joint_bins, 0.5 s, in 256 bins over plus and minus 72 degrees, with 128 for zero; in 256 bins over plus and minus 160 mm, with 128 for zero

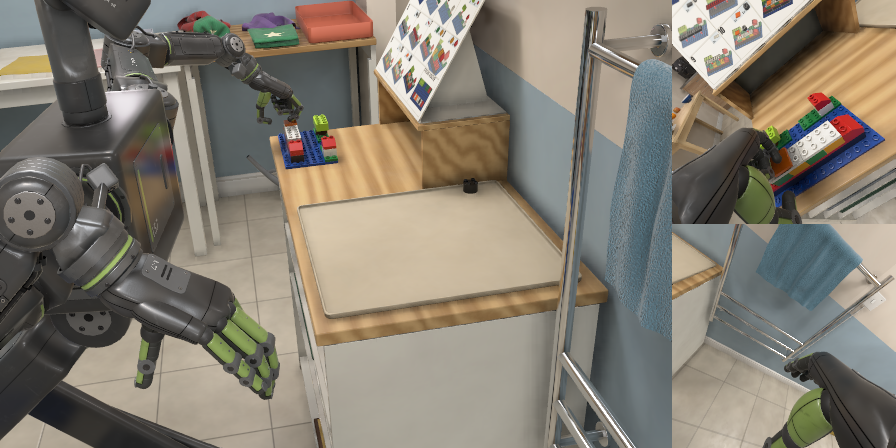R joints 117 114 -68 129 -79 98 -164, 240 -439 243, 0 0 -100, 100 0 0, 96, tips 15 -12 123, 21 106 124, 4 106 125, -13 107 122, -28 104 102. L joints 68 114 -88 68 135 -51 -53, 217 743 63, 0 0 -100, -99 -15 0, 23, tips 16 -20 107, 17 -73 107, 6 -43 74, -10 -40 65, -22 -39 58. Torso joints 300. Base. Camera 391 -976 679, -3 88 -47, 100 0 -6

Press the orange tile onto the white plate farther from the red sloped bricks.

128 128 128 128 128 128 128 255 128 128 128 128 128 128 128 128 128 128 128 128 128 128 128 131 127 122 128 130 131 125 62 128 128 128 127 127 129 128 128 128 128 128 129 129 128 129 128 128 128 128
